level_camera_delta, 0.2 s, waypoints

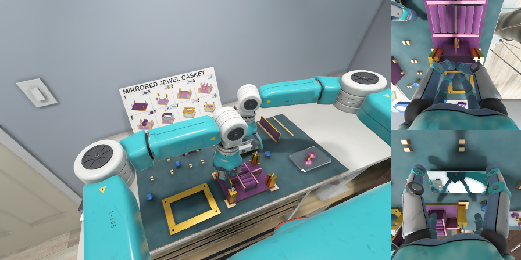R 142 540 480, 0 100 0, 90 0 -45, 126, tips 0 -73 123, 72 0 123, 0 72 123, -72 0 123. L 54 506 321, -2 100 0, 90 1 -44, 3, tips 0 8 122, 8 0 123, 0 -8 122, -8 0 122. Base. Camera 611, -6 68 73, 100 9 0

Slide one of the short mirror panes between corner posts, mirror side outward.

R500500500t500500500i501500500m500500500r499500500 L501504500500500500497t500481487i471501476m501528478r528500478 B500500500
